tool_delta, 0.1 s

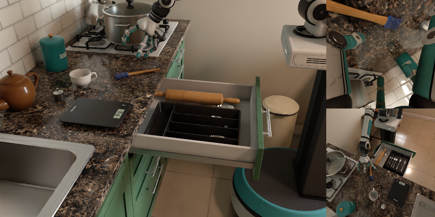R -132 533 1400, -57 82 -2, -81 -56 20, 101, tips 0 -58 147, 113 -37 129, 34 48 146, -34 47 147, -112 -36 129. Camera 788, -1 52 85, 100 1 0

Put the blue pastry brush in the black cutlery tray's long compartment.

R495493503512498504488t500507500i500500500m497495500r503495500l500500500
